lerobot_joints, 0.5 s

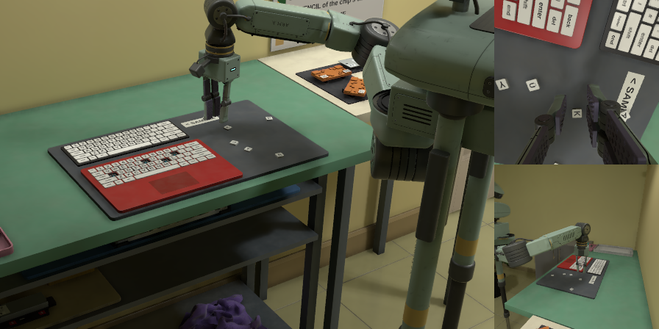R joints 62 103 -76 101 -74 100 -38, 705 -78 62, 1 1 -100, 99 -17 1, 24. Torso joints 572. Base. Camera -259 1358 877, 46 -75 -48, -84 -54 3
{"j1.pos": 61.8, "j2.pos": 102.9, "j3.pos": -75.8, "j4.pos": 101.1, "j5.pos": -74.4, "j6.pos": 100.4, "j7.pos": -37.8, "grip.pos": 20, "t1.pos": 572.3, "forward.pos": 0.0, "left.pos": 0.0, "turn_left.pos": 0.0}

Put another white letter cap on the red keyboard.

{"j1.pos": 66.5, "j2.pos": 103.7, "j3.pos": -79.7, "j4.pos": 102.3, "j5.pos": -74.6, "j6.pos": 96.7, "j7.pos": -43.8, "grip.pos": 20, "t1.pos": 573.4, "forward.pos": -0.2, "left.pos": 0.0, "turn_left.pos": 0.0}
